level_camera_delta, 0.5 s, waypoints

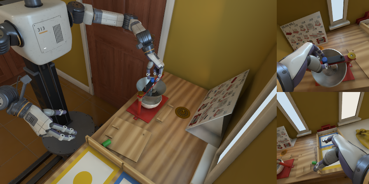R -221 570 411, 65 65 39, 52 0 -86, 96, tips 15 -12 123, 23 102 125, 6 106 125, -10 40 66, -22 39 60. L 128 632 780, -13 94 -30, -91 1 42, 17, tips 15 -25 124, 16 -69 126, 6 -43 74, -10 -41 66, -21 -39 60. Base. Camera 1686, 5 69 72, 100 -8 0

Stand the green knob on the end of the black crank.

R527537520482501523473t500516502i501483500m500479500r500500500l501501499 L502464522491495502500t500501500i500500500m500500500l500500500 B500500500
